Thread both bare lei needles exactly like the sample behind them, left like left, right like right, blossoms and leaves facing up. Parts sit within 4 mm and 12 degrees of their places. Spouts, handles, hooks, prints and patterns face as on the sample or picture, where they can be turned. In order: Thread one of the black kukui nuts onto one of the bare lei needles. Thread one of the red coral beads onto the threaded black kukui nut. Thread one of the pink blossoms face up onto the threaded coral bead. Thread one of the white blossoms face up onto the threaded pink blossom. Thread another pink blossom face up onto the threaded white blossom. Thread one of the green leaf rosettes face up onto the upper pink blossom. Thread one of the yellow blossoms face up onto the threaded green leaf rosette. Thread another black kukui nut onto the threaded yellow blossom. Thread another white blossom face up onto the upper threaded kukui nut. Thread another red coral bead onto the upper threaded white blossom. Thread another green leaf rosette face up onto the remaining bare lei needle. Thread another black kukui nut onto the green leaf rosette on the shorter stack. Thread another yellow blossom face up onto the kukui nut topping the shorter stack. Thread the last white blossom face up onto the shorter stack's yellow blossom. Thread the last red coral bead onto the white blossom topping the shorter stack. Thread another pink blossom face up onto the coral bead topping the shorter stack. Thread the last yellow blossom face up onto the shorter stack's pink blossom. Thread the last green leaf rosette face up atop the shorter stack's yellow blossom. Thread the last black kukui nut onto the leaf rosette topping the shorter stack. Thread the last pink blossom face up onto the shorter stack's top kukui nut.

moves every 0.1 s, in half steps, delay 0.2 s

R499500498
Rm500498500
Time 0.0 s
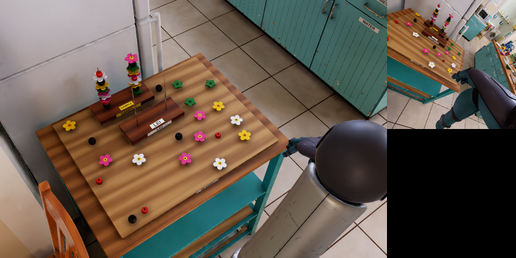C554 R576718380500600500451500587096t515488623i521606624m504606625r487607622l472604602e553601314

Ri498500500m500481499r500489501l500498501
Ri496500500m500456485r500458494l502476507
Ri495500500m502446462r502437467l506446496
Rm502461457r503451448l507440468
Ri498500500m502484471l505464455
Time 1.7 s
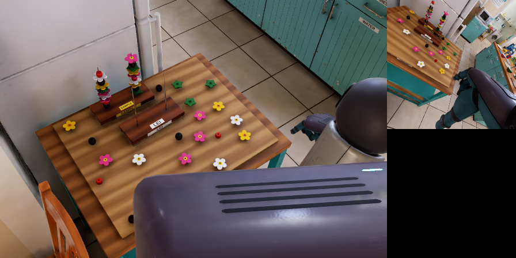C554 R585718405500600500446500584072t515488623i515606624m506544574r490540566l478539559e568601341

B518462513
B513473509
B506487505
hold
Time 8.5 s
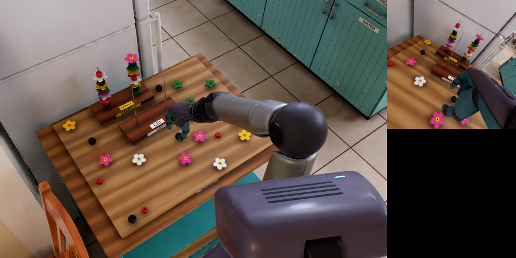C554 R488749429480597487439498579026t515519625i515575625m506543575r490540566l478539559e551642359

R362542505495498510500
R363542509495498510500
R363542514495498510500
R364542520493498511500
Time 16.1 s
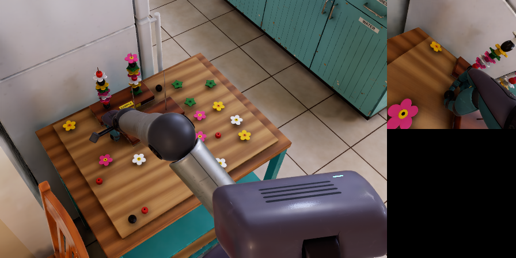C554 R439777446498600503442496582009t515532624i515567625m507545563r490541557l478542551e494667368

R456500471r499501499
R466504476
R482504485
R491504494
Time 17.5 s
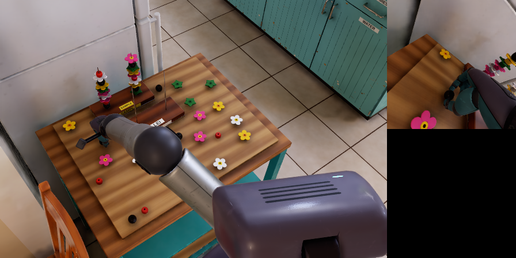C554 R431777441498600503443496582012t515530625i515569625m507545563r490542556l478542551e488670362

Rt500492500i500503500m500500506r500499506l500499504
Ri500499500m500500506r500499504l500499503
Rm500500505l501499505
Rr500500502
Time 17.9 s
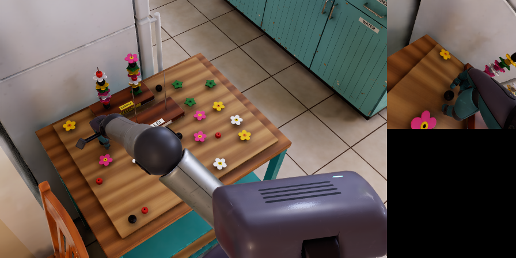C554 R431777441498600503443496582027t515519625i515576626m507544569r490540561l478540554e488670362

R503498501498500501500r500500502l501500504
R503496501498500504500m500500501r500500502l500500502
R506494501494500509500r500500502
R506490501491500515500r500500502
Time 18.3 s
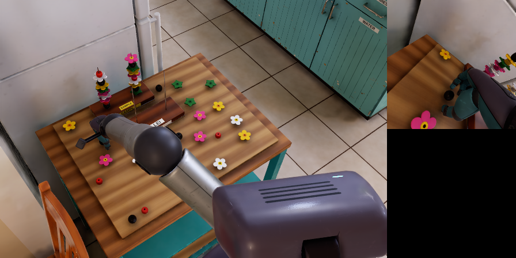C554 R431777441498600503442497582027t515518625i515575626m507544573r490540563l479539559e488669362

R508488502485500521500
R509482504480498529500
R509476506476498534500
R509474506477498535500
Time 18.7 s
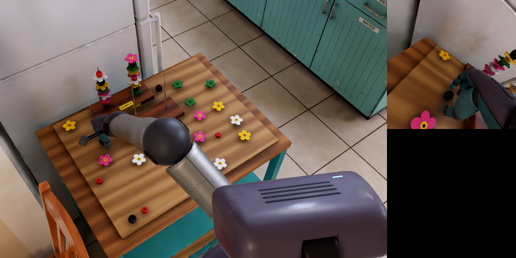C554 R432776441491600497443497582027t515518625i515575626m507544574r490540566l479539560e497666371

R508474505479498531500
R507478503483500527500
R506482501486500520500
hold
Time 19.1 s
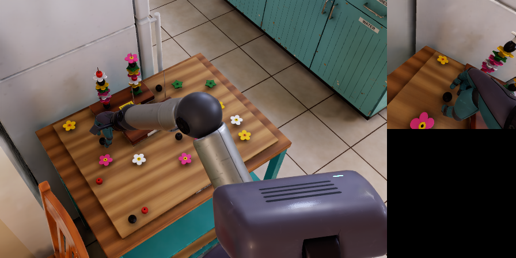C554 R432773441474595485442497582027t515518625i515575626m507544574r490540566l479539560e514666386

hold
hold
hold
hold
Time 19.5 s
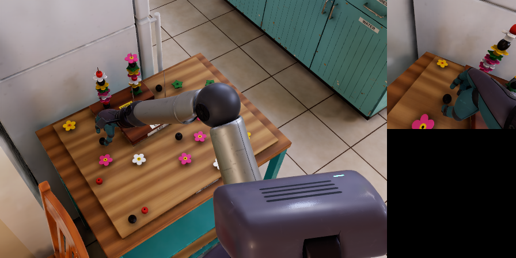C554 R432771441468593481443497582027t515518625i515575626m507544574r490540566l479539560e520667390

R498516501t500506500i500494500
R496532505
R496538505t500506500i500494500
R498530504t500505500i500494500
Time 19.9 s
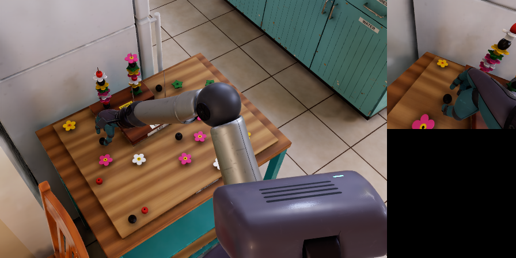C554 R432773441468593481443497582020t515522625i515571626m507544574r490540566l479539560e519668391

R500518500t500505500i500494500
R502508499t500506500i500494500
Rt500506500i501494500
Rt500502499i501497499
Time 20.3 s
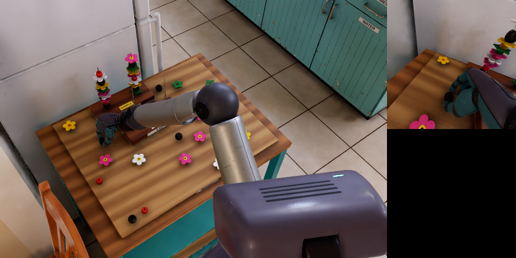C554 R431777442468593481443497582011t515528625i515565626m507544574r490540566l479539560e519671394

Rt500506498i501493498m500500499r500500499l500500499
Rt500509497i501490497m500500497r500500497l501500497
R502492499
R504480500t500509498m500500497r500500497l501501497
R506460501m500500497r500500497l501501497
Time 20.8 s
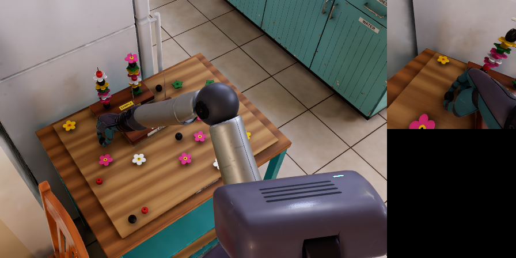C554 R431777442468593481443497582009t515529624i515563626m507544572r490540564l479539558e519671394

R506438501m500500497e491462459
R507412503m500500497r500501497l500500498e491448442
R508392502e490442431
R509378504m500500497r500501497l500500498e493440424
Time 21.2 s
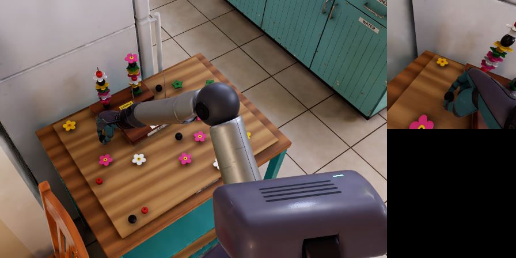C554 R432772442468593481443497582010t515529625i515563626m507544568r490540560l479540554e519666389

R509370504
R517368508m500500497r500501498l500501498
R527368514
R547376523
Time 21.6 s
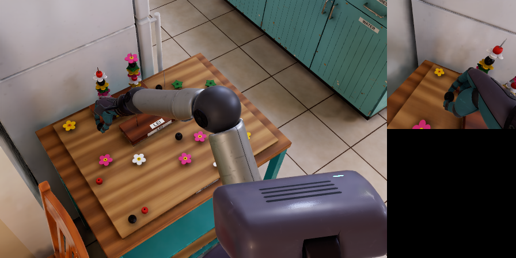C554 R433753443467593481443497582010t515529625i515563626m507544565r490541557l479540552e518657377

R563384530t501510498m499501499r499502499l500501499
R578394535
R586404537
R586414537
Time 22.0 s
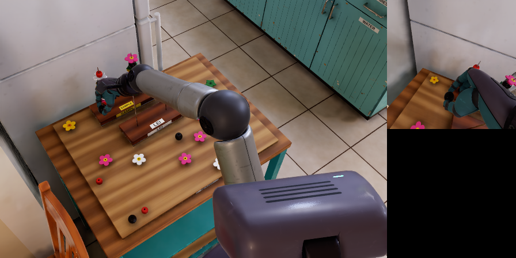C554 R439734447467593481443497582010t515529625i515563626m506545563r490543556l478541551e524651370

R582424534
R573440528
R563456522
R547472516
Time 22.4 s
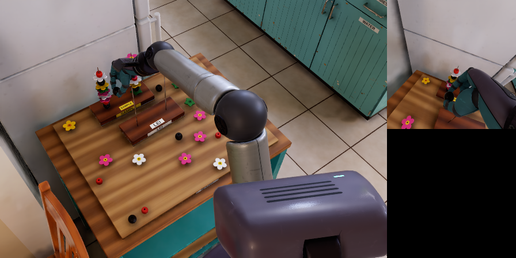C554 R452721452467593481443497582010t515529625i515563626m506545563r490543556l478542550e530648368

R531484509
R518492506
hold
R504498500
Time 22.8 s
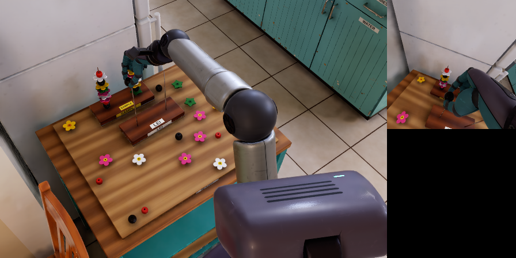C554 R459717455467593481443497582010t515529625i515563626m506545563r490543556l478542550e533647368

hold
hold
R503508498
R503516498
R503516498
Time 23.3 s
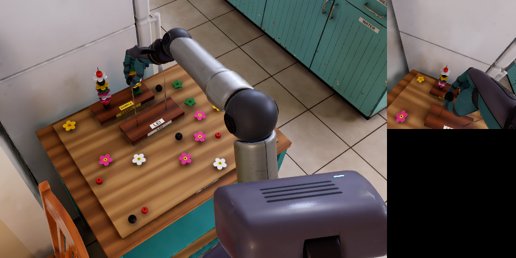C554 R460717455468593481443497582010t515529625i515563626m506545563r490543556l478542550e533647368

R503510498
hold
hold
hold
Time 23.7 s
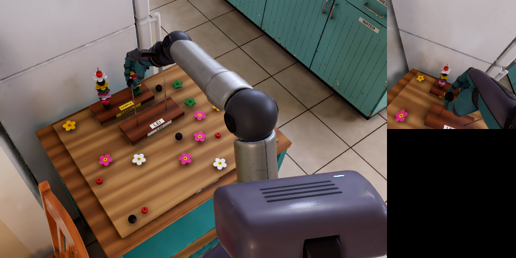C554 R460719455468593481443497582010t515529625i515563626m506545563r490543556l478542550e533647368

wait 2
R502500499
R501504497
R502510496
R503512498
R503512498
R502510499
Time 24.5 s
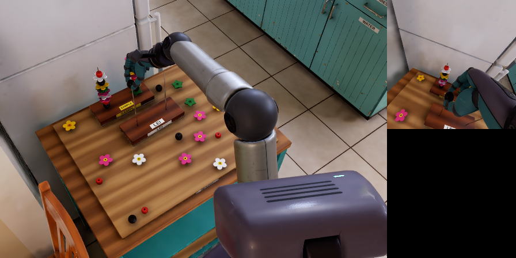C554 R460720455468593481443497582010t515529625i515563626m506545563r490543556l478542550e533647368

hold
R502502499
hold
hold
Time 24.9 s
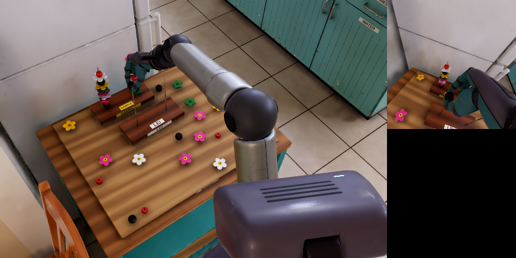C554 R460722455467593481443497582010t515529625i515563626m506545563r490543556l478542550e533648369

R502522499
R502550499
R502584499
R502608499
R503622498
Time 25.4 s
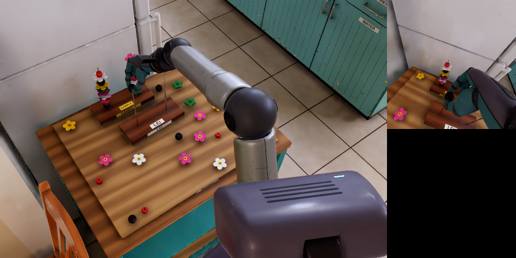C554 R460728455468593481443497582010t515529625i515563626m506545563r490543556l478542550e533649371

R503628498
R503630498
R503630498e508548570
R503622498e510552569
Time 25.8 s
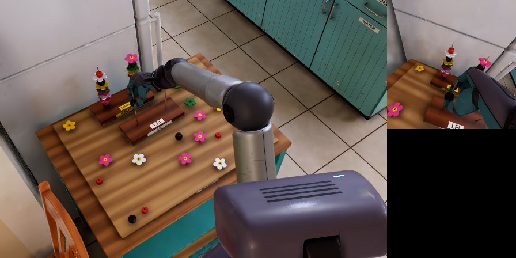C554 R460747455468593481443497582010t515529625i515563626m506545563r490543556l478542550e533654380

R502610499
R502586499
R502562499
R501536497
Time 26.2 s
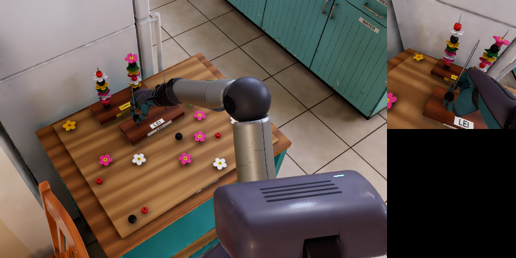C554 R460765455468593481443497582010t515529625i515563626m506545563r490543556l478542550e535662390

hold
hold
hold
hold
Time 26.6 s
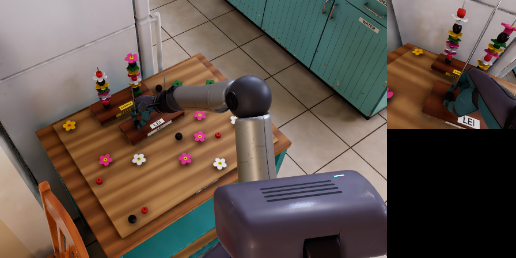C554 R460770455468593481443497582010t515529625i515563626m506545563r490543556l478542550e536664393

R502498499t501507498i501493498
R502496499t500502499i500498499
R506494501t500499500i500501500
R508488505t500497500i500503500
R518474510500498500500t500495500i500505500
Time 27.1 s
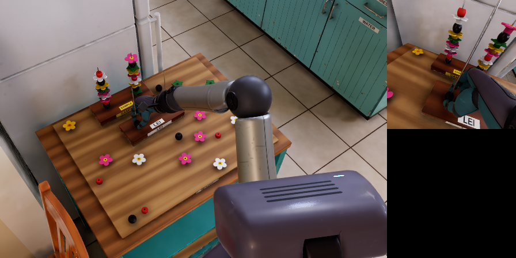C554 R460770455468593481443497582011t515528625i515564625m506545563r490543556l478542550e536664393

R531460512t500492500i500509500m500498503r500498504l500499503
R553450491500494500500t500495500i500506500m500499503
R569450460500492500500m500498508r500498507l501498506
R569470418500484500500m500499507r500500504l501499503
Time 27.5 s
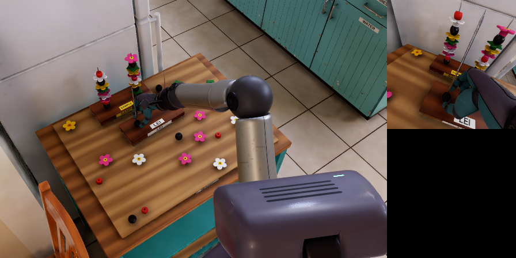C554 R463766456468593481442497581021t515522625i515571626m506544565r490542558l478541552e538662390

R550492387500478500500m500500506r500500504
R503508379500470500500m500500502l500500502
R455514384500466500500m500501502r500500502
R419512399500466500500r500500502e473502502
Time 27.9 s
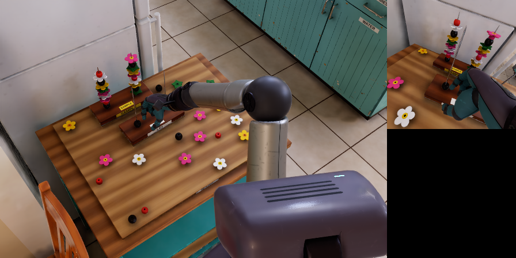C554 R472762444469593478436497576022t515521625i515573626m506543572r490541563l478539556e547655384

R402510410500468500500l501500502e455506507
R399508412500468500500r500499501e446508507
R399508412500468500500e444512508
R401510411500468500500e442516509
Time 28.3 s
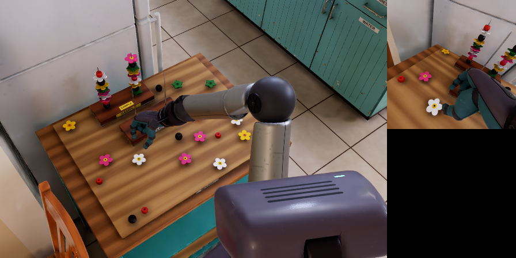C554 R461764429474593473423497564022t515521625i515573626m506544574r490541566l479539559e543656385

R402512412500468500500e441520511
R408520415498468501500e441524515
R416526425498470501500
R433532440501476502500
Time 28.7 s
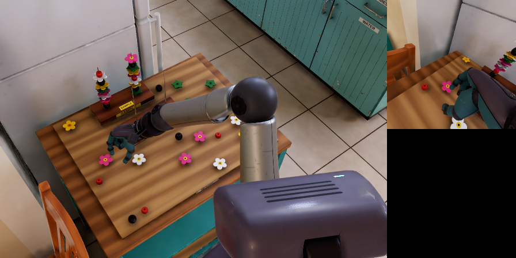C554 R445766415479593469413497549022t515521625i515573626m506544574r490540566l479539559e534658386

R449536456501480502500
R469530472501486502500
R482522483500490500500
R492512491
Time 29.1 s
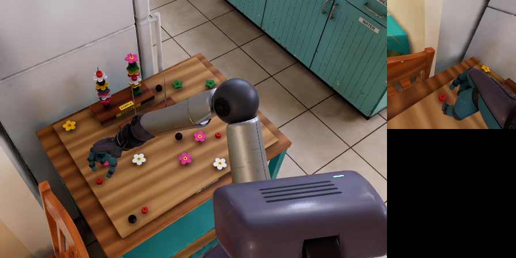C554 R435771406483593467407497537022t515521625i515573626m506544574r490540566l479539559e527663390

hold
hold
hold
hold
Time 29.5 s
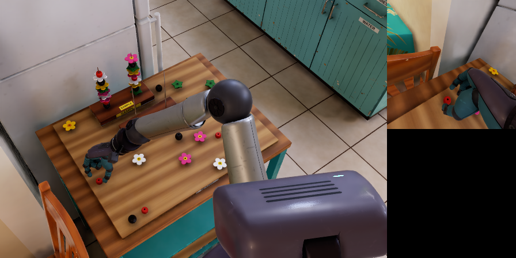C554 R433773404485593466406497534022t515521625i515573626m506544574r490540566l479539559e525665391

R504512500t500506500i500494500
R504524500
R504528500t500506500i500494500
R502524499t500505500i500494500
Rt500505500i500494500
